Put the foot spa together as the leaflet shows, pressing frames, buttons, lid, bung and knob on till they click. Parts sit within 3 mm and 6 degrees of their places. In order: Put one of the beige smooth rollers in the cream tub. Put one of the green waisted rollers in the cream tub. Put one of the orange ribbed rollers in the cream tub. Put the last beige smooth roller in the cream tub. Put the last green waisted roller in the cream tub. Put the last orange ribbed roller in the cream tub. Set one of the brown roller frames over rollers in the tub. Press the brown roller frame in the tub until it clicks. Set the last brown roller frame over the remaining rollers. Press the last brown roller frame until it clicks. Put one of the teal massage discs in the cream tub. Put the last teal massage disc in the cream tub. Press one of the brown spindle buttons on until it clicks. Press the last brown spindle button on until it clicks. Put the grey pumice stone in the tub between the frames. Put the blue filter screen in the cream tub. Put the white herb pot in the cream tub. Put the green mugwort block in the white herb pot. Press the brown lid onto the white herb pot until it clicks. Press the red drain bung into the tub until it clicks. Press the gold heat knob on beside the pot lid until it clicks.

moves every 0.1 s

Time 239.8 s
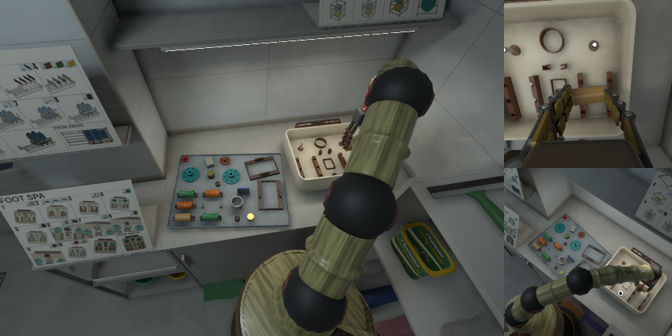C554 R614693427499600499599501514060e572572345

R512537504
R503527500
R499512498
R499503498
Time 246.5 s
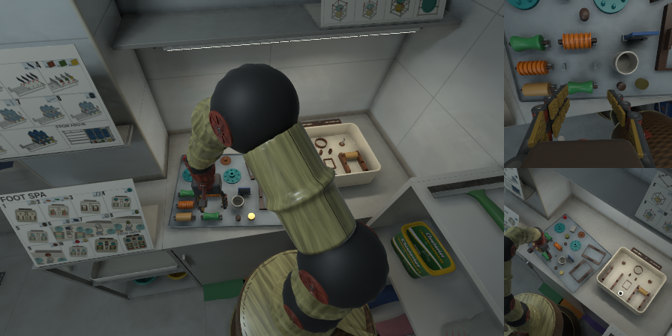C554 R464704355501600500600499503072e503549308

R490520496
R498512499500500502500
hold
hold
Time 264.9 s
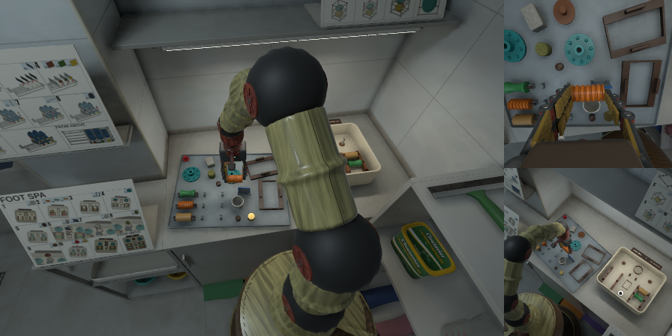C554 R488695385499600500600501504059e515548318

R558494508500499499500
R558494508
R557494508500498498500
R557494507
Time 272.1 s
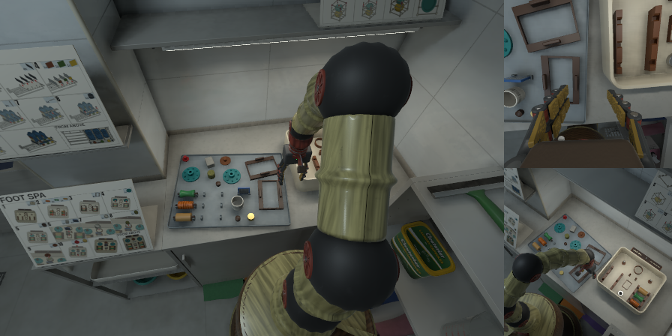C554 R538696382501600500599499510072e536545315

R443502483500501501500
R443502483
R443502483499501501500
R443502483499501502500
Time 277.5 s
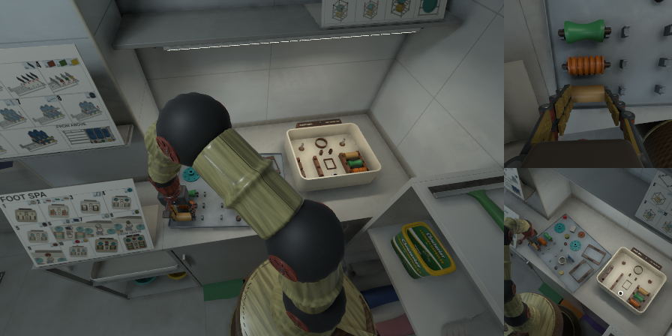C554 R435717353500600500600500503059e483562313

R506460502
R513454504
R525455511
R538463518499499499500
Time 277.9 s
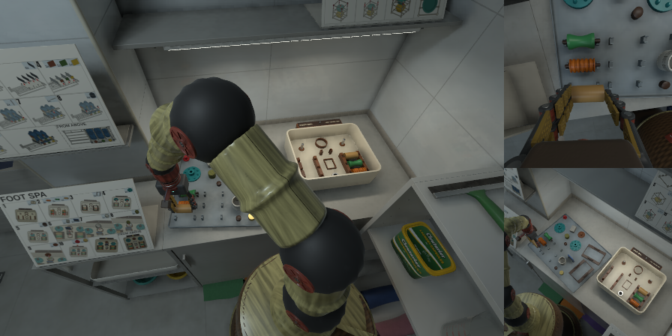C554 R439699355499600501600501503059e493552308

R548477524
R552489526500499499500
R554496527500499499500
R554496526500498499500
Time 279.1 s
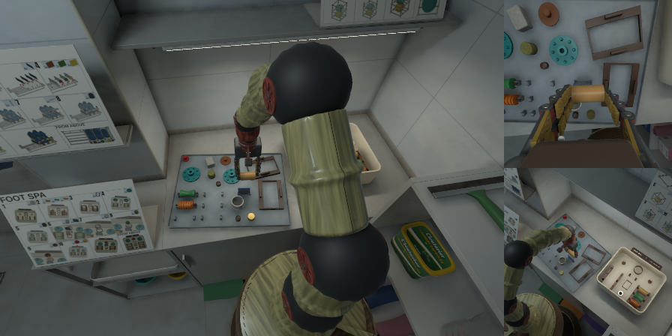C554 R501691387499600499600501509059e521546317

R554497527
R554496527501499499500
R554497525501499498500
R554496525
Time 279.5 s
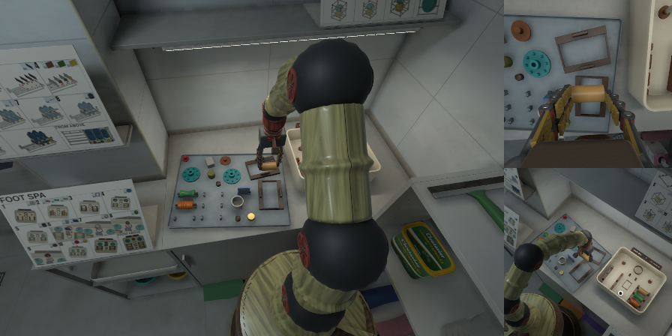C554 R522690398499600500599501511059e530548322

R553497526500498499500
R553496526
R554497526500498499500
R553497525
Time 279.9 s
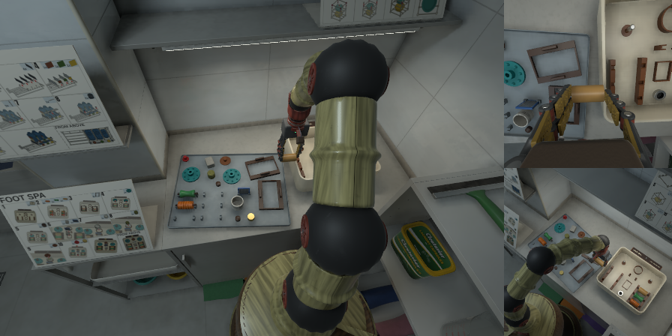C554 R543689409499600499599501513059e539552329

R552501525501499499500
R549509523501499499500
R539524518
R526536512
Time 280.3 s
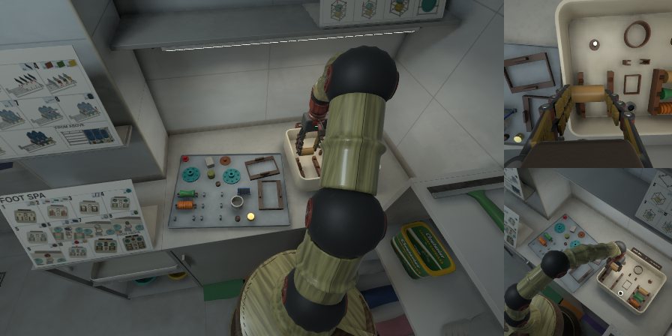C554 R562693419499600499599502515059e547559338

R512537505
R504527501501499499500
R500513498
hold
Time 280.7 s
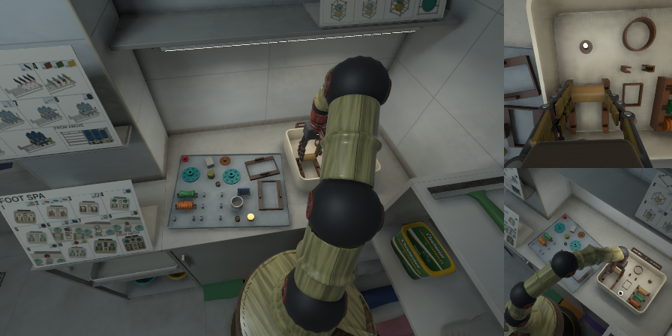C554 R566706420500600499599501515059e550565343

hold
hold
hold
hold
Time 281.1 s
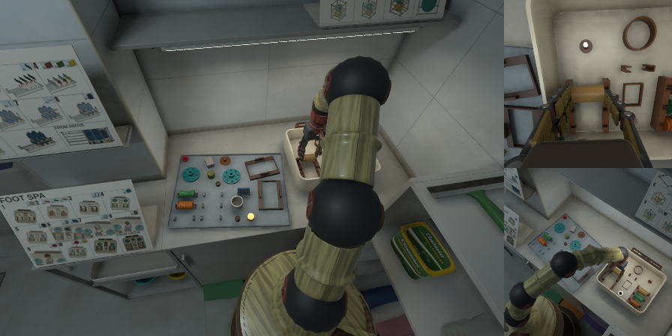C554 R566706420500600500599501515059e550566343

R499499498
hold
R498498498
hold
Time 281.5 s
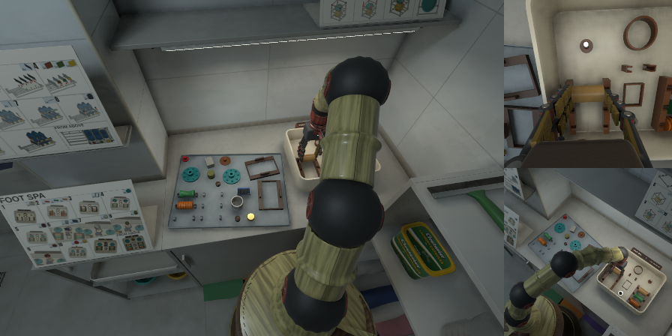C554 R565706420500600500599501515059e550566343

hold
hold
R501502499
R501506499
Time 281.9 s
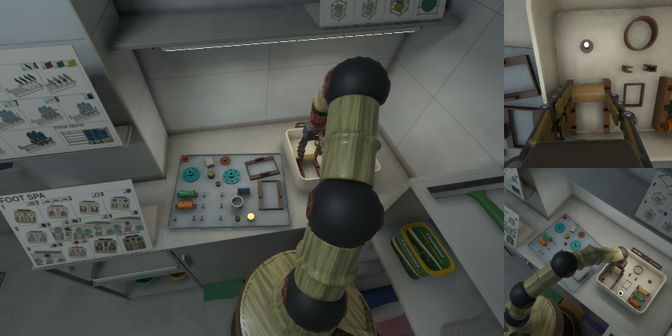C554 R565706420500600500599500515059e550566344

R501508498
R500507499
R500506498
R499505498
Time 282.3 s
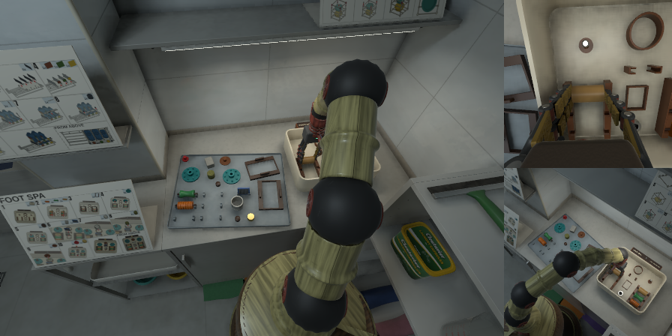C554 R566710420500600499599501515059e550568345

R499503498
R500500499
hold
R500498499500501500500
hold
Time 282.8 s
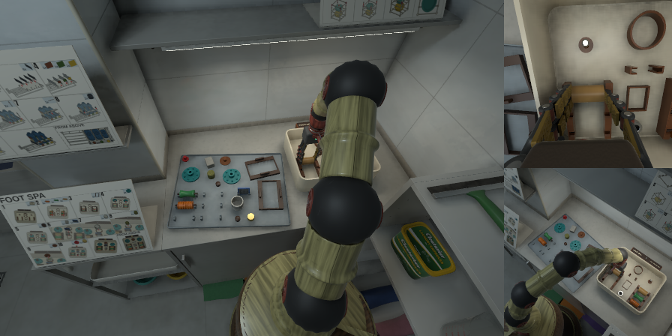C554 R566711420500600499599500515059e550569346

hold
R500499499500500500510
R500499499500500500509
hold
hold
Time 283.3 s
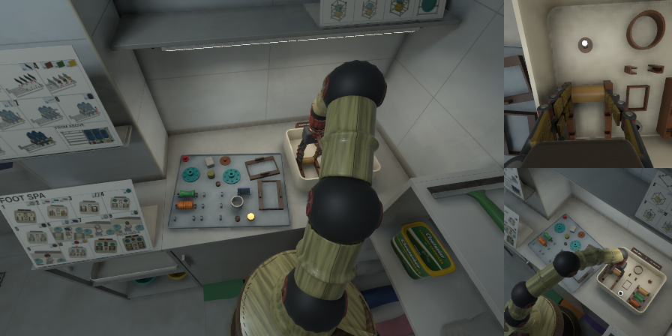C554 R566711420500600499599500515065e550569346

hold
hold
R499496498
R499488498
R499478498501500500504
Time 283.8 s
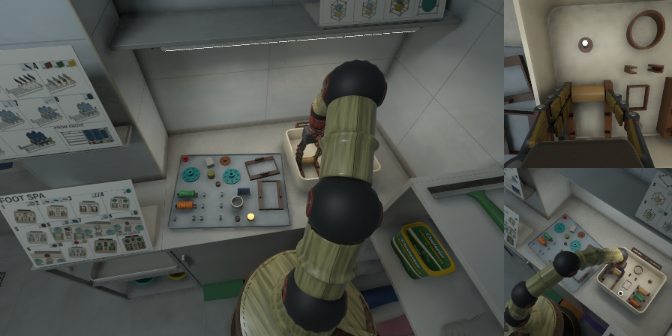C554 R566710420500600499599500515068e550568345

R494464497
R487458494
R471466490
R456482486499501500500
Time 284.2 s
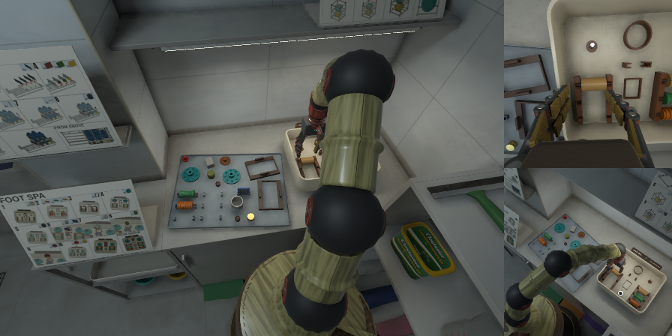C554 R562697419500600501599500514068e546559338

R447495484
R446500484499502500500
R446502482
R447501482500501501500
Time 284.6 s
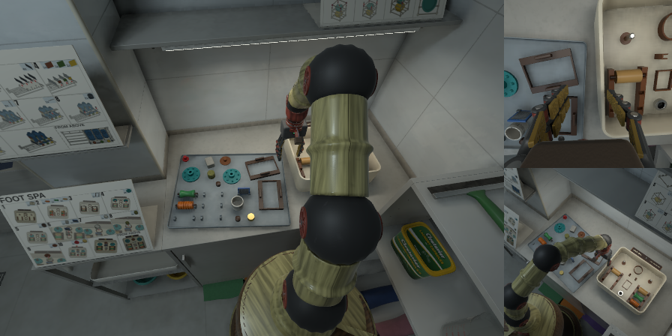C554 R539695412501600499599499512072e536555334

R447502482500501501500
R447502482500502501500
R446503482
R446502483500501501500
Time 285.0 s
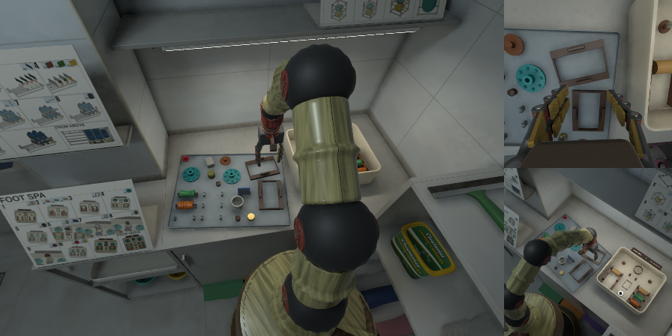C554 R520697406501600500599499510072e526554330

R446502483500501501500
R446502483500502501500
R447502482
R447502483500501501500
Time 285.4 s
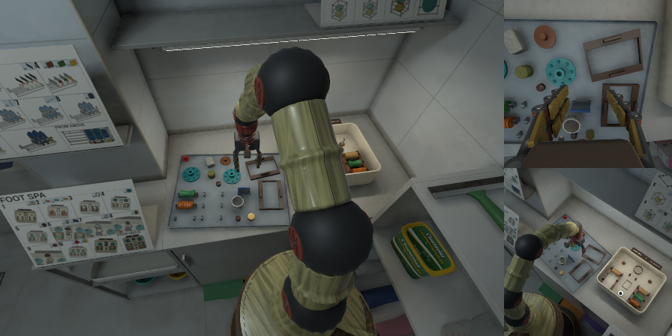C554 R495698399501600500600499508072e516554328

R447502483500501502500
R447503483
R447502483499501501500
R447502483499502501500
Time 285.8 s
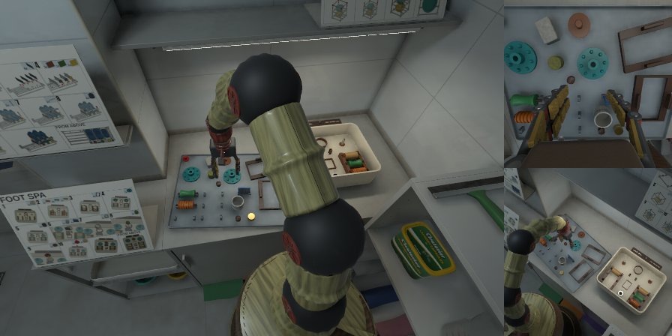C554 R474700392501600500600499507072e506555326

R446502484
R447503483500501501500
R447502483500501501500
R448503484500502501500
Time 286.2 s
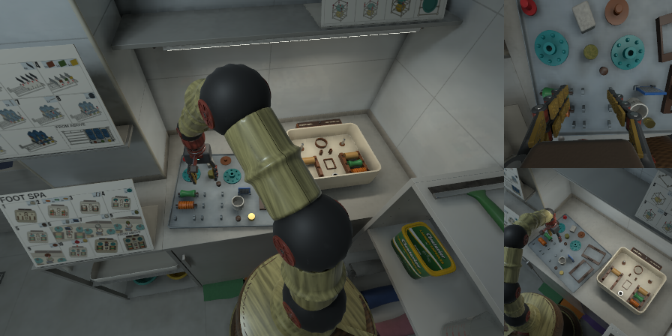C554 R452701385501600500600499504072e495558324

R452508485
R459514487500501502500
R473518491
R487517496
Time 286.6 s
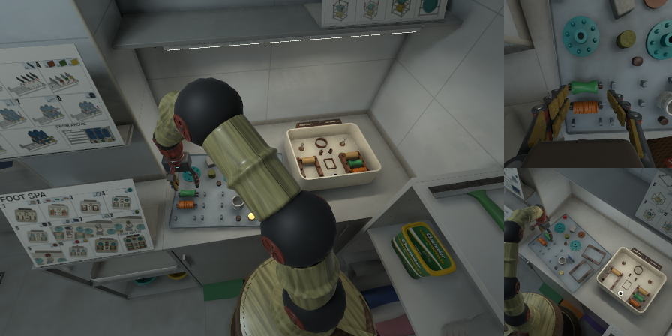C554 R436706380501600500600499502072e486564324

R497511499
hold
hold
hold
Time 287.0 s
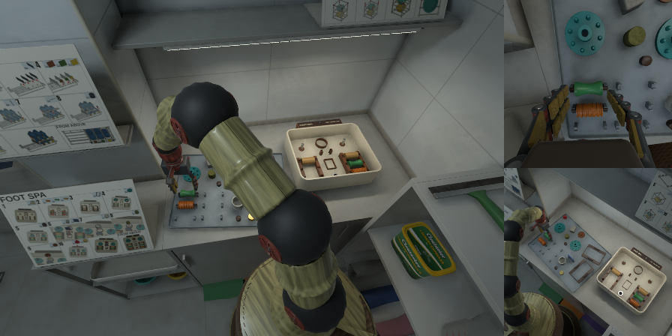C554 R433710380500600500600500502072e484566325

hold
hold
R502499500
R503498500
R503498500
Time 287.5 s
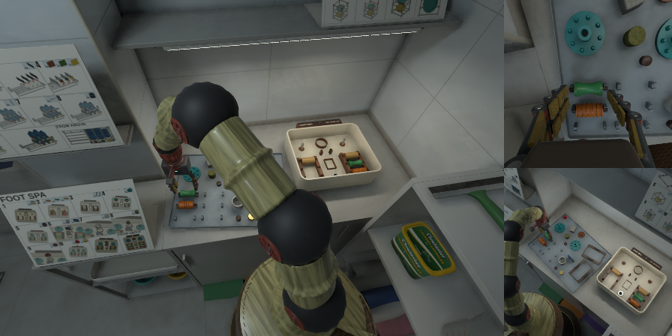C554 R434710380500600500600500502072e484566325

hold
hold
hold
R501507500
R501515499500499500500
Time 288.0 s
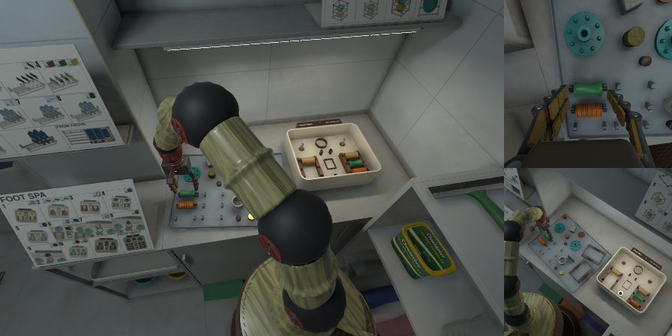C554 R434711380499600500600501502072e484566325

R501518499
R501513500
R502506500500500500500
R502501499
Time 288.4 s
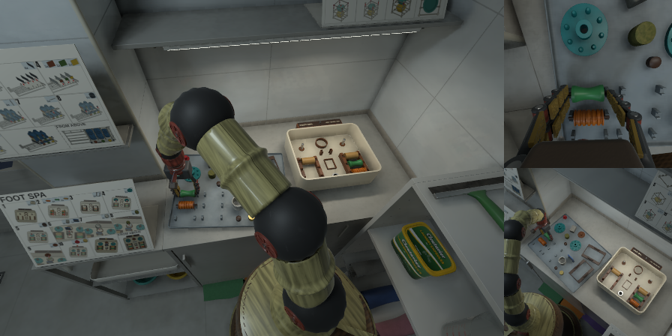C554 R434718380500600499600500503072e482570327

hold
R501498499500500500479
R501498500
hold
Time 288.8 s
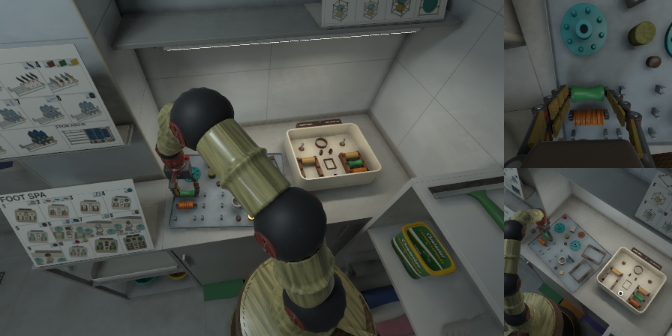C554 R434717380500600500600500503072e482570327

hold
hold
hold
hold
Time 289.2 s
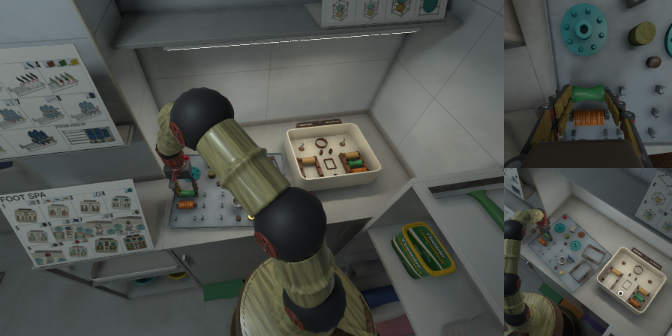C554 R434717380500600500600500503059e482570327

hold
hold
hold
hold
hold
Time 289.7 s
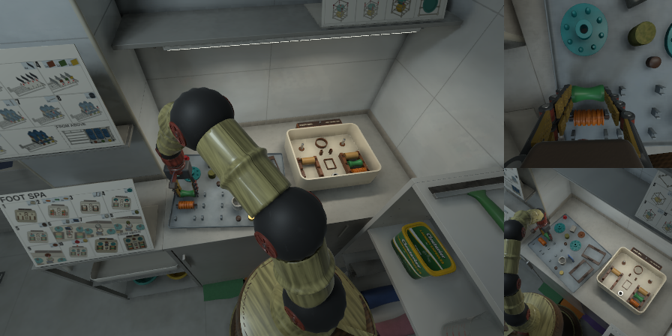C554 R434717380500600499600500503059e482570327

R501488500500500500490
R502476500
R506460501
R515452501
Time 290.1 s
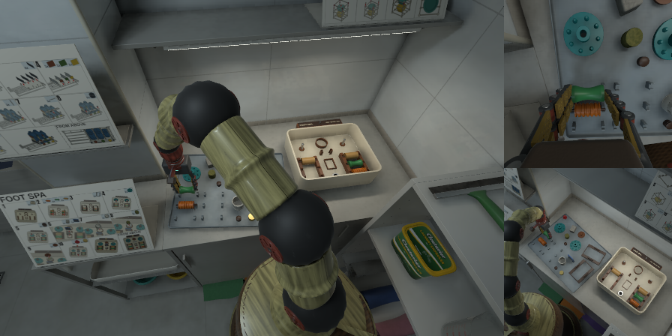C554 R435707380500600500600500503059e485565324

R528453505500499500500
R542464508
R552479511499499500500
R557489512499499499500
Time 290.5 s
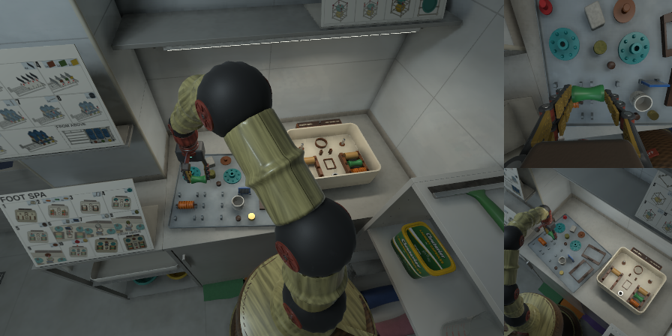C554 R452694384499600500600501505059e497555320

R559495512500498499500
R559496512
R559496512500498499500
R560496512
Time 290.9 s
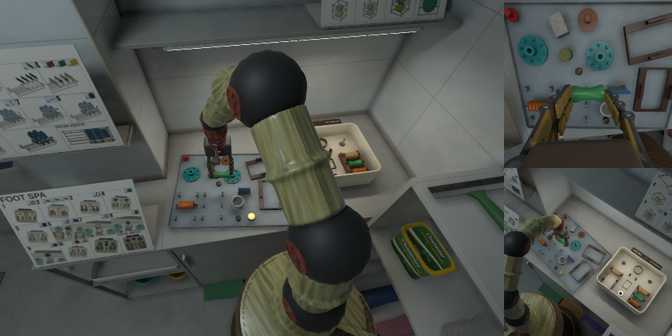C554 R472693388499600499600501507059e508551320

R560496512500499499500
R559496512501499499500
R559496512501498499500
R559496511
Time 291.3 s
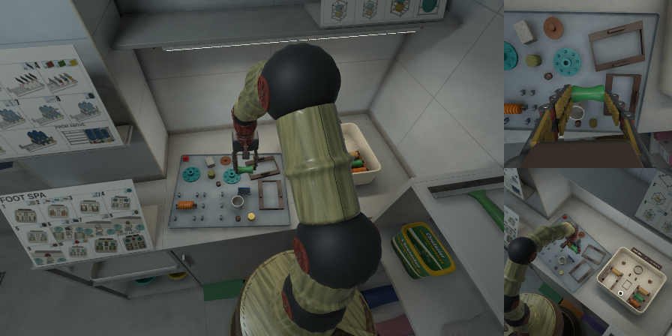C554 R499692394499600500600501510059e519549321

R559496511500499498500
R559496512500499498500
R558496512500498499500
R558496512500498499500
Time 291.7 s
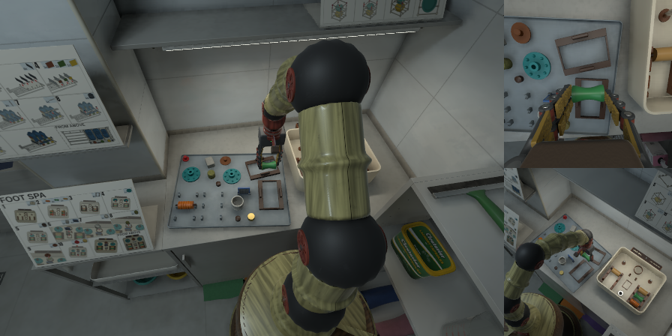C554 R522690399499600499599501512059e529549323

R559496511
R559496511500499499500
R558496512501498499500
R558497512
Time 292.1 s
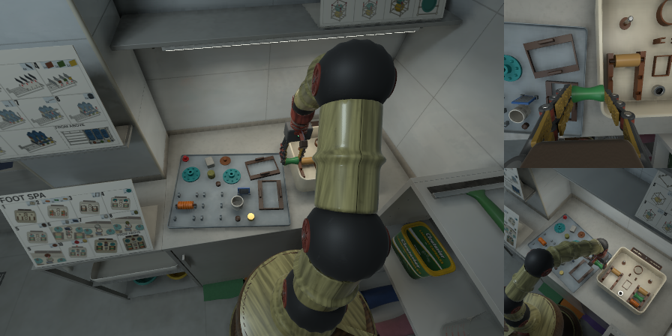C554 R546690404499600499599502514059e538550325

R557501511500499498500
R554508510500499498500
R543524508
R529536506501499499500
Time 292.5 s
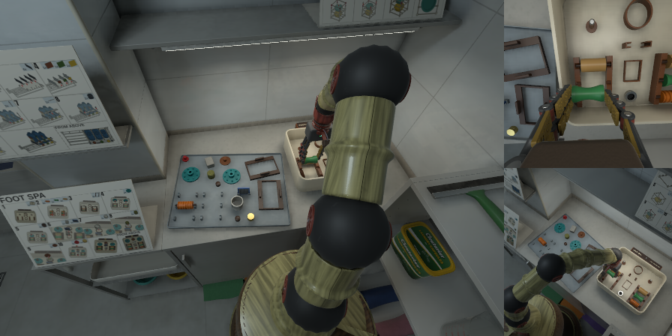C554 R564694408499600499599501515059e547555331

R514537502
R505527500
R500513498
R499503498
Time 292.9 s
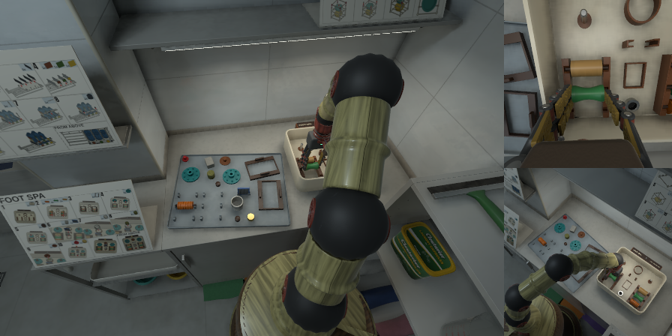C554 R568706408500600500599500515059e550561337

hold
hold
hold
hold
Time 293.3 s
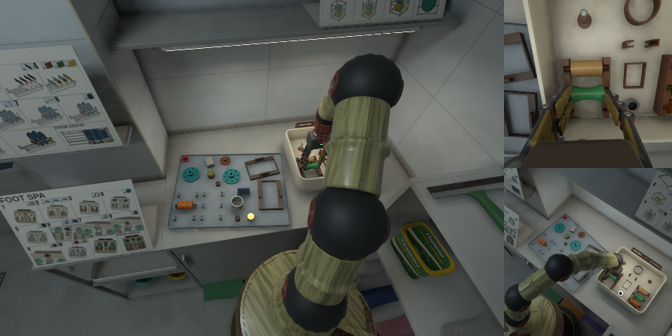C554 R568706409500600500599500515059e550561337

hold
R499498498
hold
R499498498
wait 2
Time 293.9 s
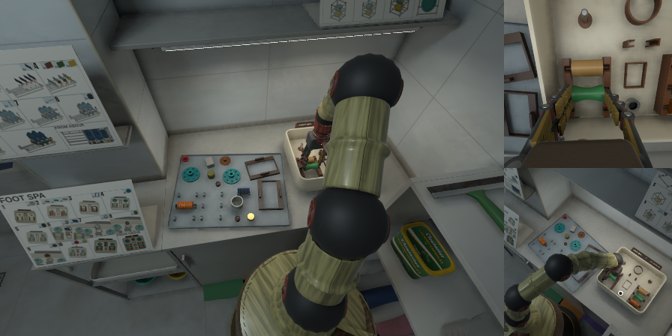C554 R567706408500600500599500515059e550561337

R499503499
R499509499
R499512498
R500510498
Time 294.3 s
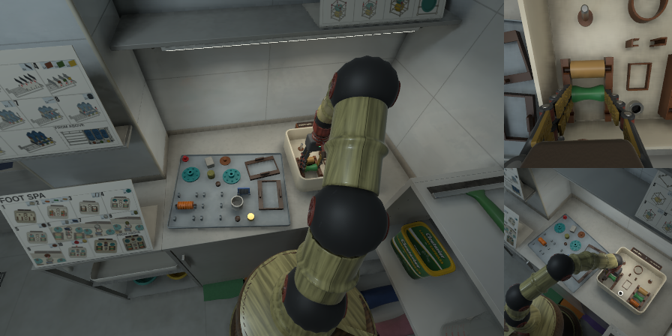C554 R567709408500600500599500515059e551563339

R500504498500501500500
hold
hold
R499499498500500500510
R499499498500500500509
